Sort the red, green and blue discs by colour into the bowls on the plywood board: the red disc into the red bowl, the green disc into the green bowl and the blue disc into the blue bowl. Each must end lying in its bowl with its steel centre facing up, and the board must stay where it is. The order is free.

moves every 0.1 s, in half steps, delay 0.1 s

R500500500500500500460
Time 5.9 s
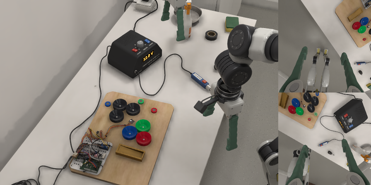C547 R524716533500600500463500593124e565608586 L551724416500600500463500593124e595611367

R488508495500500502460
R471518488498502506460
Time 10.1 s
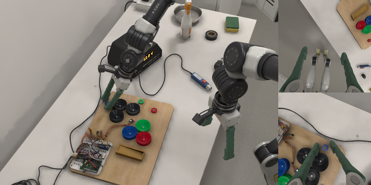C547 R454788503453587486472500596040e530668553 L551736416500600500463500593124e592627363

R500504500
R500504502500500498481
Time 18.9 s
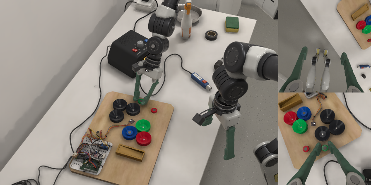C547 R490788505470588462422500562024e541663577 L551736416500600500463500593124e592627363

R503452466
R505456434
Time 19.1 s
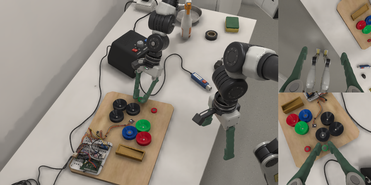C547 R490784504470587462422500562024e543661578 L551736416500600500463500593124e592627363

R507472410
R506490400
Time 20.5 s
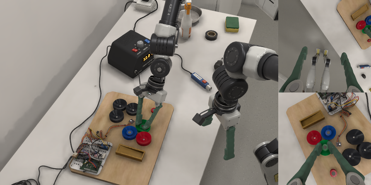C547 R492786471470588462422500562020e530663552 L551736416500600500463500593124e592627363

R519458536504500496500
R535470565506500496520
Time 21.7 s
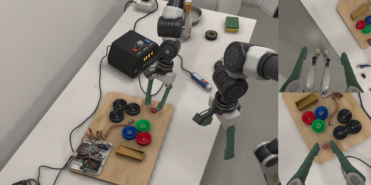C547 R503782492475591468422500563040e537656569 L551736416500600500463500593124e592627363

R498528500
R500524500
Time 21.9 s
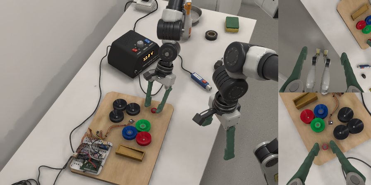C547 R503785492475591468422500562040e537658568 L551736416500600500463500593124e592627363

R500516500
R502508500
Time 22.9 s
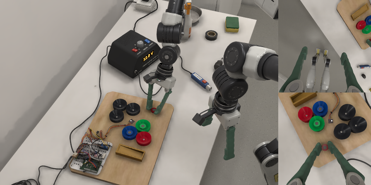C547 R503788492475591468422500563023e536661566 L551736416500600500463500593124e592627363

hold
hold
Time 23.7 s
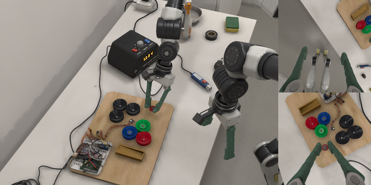C547 R501778485474591468422500563023e535655564 L551736416500600500463500593124e592627363

R473496414
R475502414e479528434
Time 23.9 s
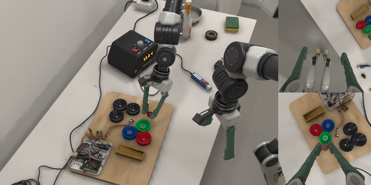C547 R498777475475591468422500563023e532654556 L551736416500600500463500593124e592627363

R476508416e483534440
R478518424e485536435
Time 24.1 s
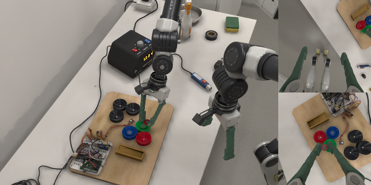C547 R495778466475592468422500563023e530656548 L551736416500600500463500593124e592627363

R482526446e491542459
R492534473e497552490
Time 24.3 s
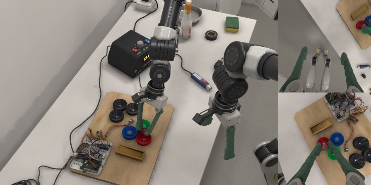C547 R493780458475592468422500562023e528660540 L551736416500600500464500593124e592626363

R497528492e500544502
R498520500e502526506
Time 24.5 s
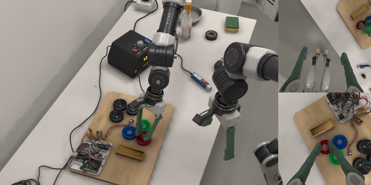C547 R492784456475592469422500562023e527666538 L551736416500600500463500593124e592627363

R500510500
hold
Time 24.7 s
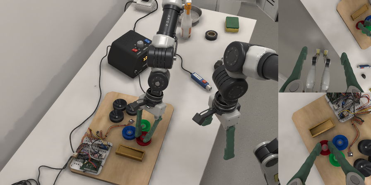C547 R492786456475591468422500563023e528669539 L551736416500600500463500593124e592626363

hold
hold
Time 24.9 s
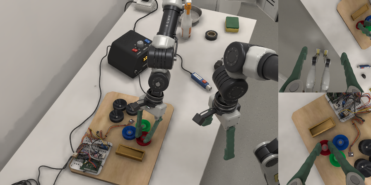C547 R492786456475591468422500563023e528669539 L551736416500600500463500593124e592626363

R500500500500500500510
R500500500500500500504
hold
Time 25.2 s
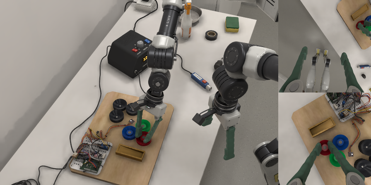C547 R492786456475591468422500563023e528669539 L551736416500600500463500593124e592626363

hold
hold
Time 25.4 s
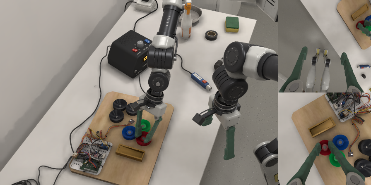C547 R492786456475591468422500563027e528669539 L551736416500600500463500593124e592626363

hold
R500482500
R502460500500498500540
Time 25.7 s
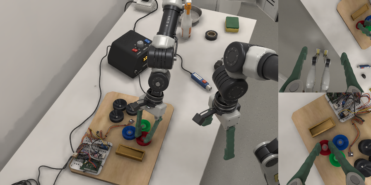C547 R492786456475591468422500563028e528669539 L551736416500600500463500593124e592626363

R506438506500500500540
R511424515500500500540
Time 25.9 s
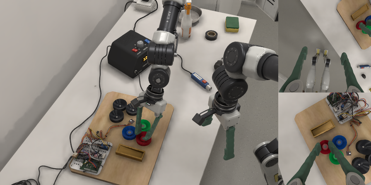C547 R493780456475591468422500562028e528666540 L551736416500600500463500593124e592626363

R514416521500500500540
R518422523500500500540
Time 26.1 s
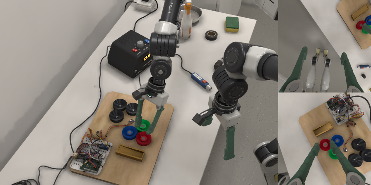C547 R494771458474591468422500562045e528661543 L551736416500600500463500593124e592626363

R515440519500500498540
R509460513500500498540
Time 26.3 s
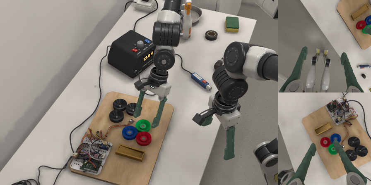C547 R496763460474591468422500562074e530655548 L551736416500600500463500593124e592626363

R506480506502500500540
R502496502502500500529
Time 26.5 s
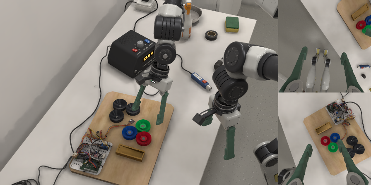C547 R497759462474591468422500562102e531652550 L551736416500600500463500593124e592626363

hold
hold
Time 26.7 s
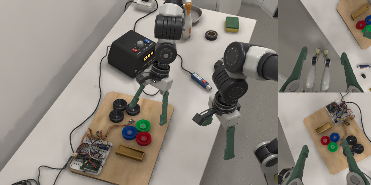C547 R497759462474591468422500562124e531651550 L551736416500600500463500593124e592626363

hold
hold
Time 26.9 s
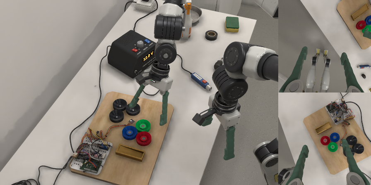C547 R497759462474591468422500562124e531651550 L551736416500600500463500593124e592626363

hold
hold
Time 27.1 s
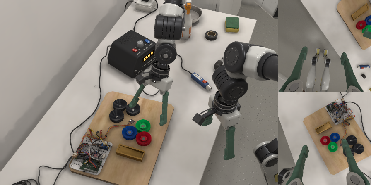C547 R497759462474591468422500562124e531651550 L551736416500600500463500593124e592626363

hold
hold
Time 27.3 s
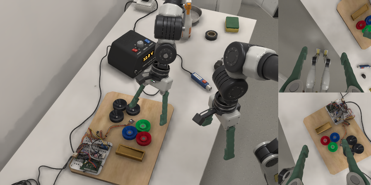C547 R497759462474591468422500562124e531651550 L551736416500600500463500593124e592626363

hold
hold
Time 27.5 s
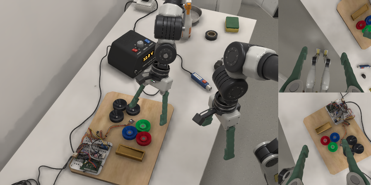C547 R497759462474591468422500562124e531651550 L551736416500600500463500593124e592626363

done
